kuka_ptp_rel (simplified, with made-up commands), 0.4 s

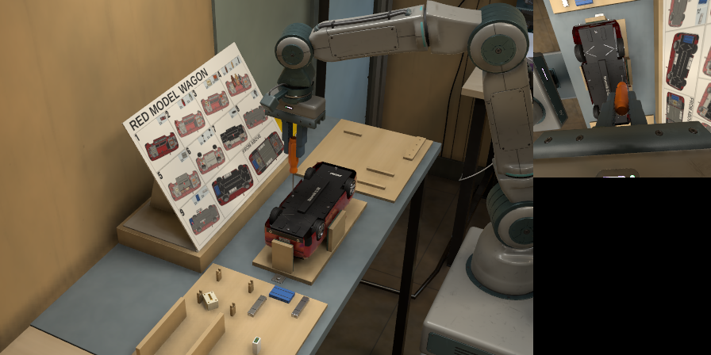R joints -24 10 -8 93 1 76 -72, 495 135 219, 1 0 -100, 100 -4 1, 17. Torso joints 369. Camera -48 1219 983, 40 -72 -57, -88 -48 -2

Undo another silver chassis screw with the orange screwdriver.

PTP_REL {A1 -7.72, A2 0.26, A3 -8.54, A4 0.03, A5 1.25, A6 0.15, A7 50.01}
GRIP(0.4)
